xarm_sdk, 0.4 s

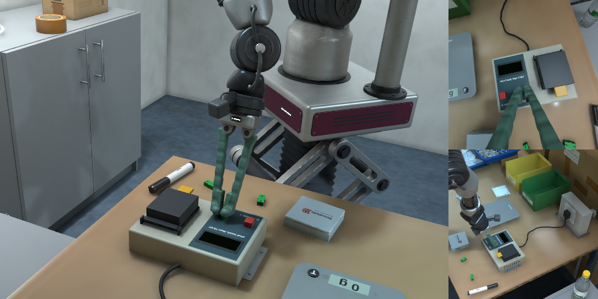R 383 306 68, 24 25 -94, 71 -71 0, 0. Camera 682 944 521, -37 -81 -44, -92 38 7
arm.set_servo_cartesian([382.9, 305.7, 68.2, -179.7, -20.2, 44.8])
arm.set_gripper_position(0)

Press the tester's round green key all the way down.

arm.set_servo_cartesian([368.3, 291.2, 133.6, -179.7, -20.2, 44.8])
arm.set_gripper_position(354)
